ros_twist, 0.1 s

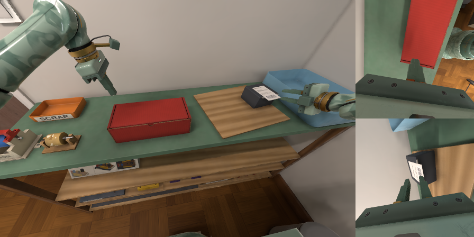R 558 -568 122, 90 14 -41, -40 -6 -91, 24. L 601 157 193, 3 -18 -98, -100 -1 -3, 0. Base. Head -10 46. Camera 183 -13 448, 69 -12 -72, -17 -99 0

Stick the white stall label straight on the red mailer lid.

right_twist: {linear: {x: 0.001, y: 0.014, z: -0.051}, angular: {x: 0.11, y: -0.54, z: 0.01}}
right_gripper: {position: 0.024}
left_twist: {linear: {x: 0.000, y: 0.000, z: 0.000}, angular: {x: 0.00, y: 0.00, z: 0.00}}
left_gripper: {position: 0.000}
cmd_vel: {linear: {x: 0.000, y: 0.000}, angular: {z: 0.00}}
head: {pan: 0.00, tilt: 0.00}
